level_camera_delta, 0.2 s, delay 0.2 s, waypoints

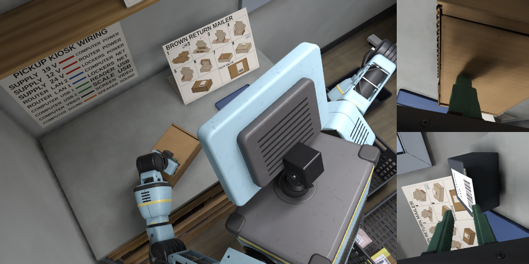R 328 1226 827, -46 33 82, 16 94 -29, 28. L -177 1248 539, 29 87 41, -82 0 58, 0. Base. Camera 2134, -6 88 47, 100 6 0

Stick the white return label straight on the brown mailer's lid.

R492526519500500500493 L461475495499500500500 B500500500
